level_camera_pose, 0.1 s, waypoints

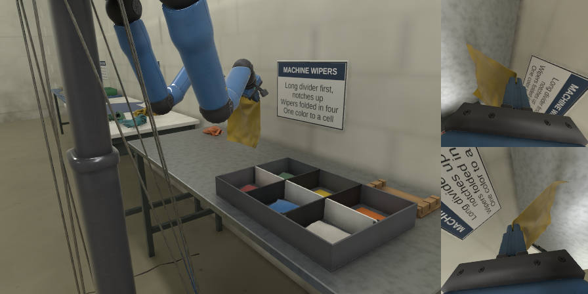R 145 204 1401, 29 61 74, -59 72 -36, 2. L 31 204 1584, 68 69 25, 59 -72 37, 2. Base. Camera 512, -1 29 96, 100 5 0
R536551600529561574441572464002 L508551646568569525559428537002 B500500500

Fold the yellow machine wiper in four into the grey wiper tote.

R538552601529561574442572463000 L509552646568569525559428537000
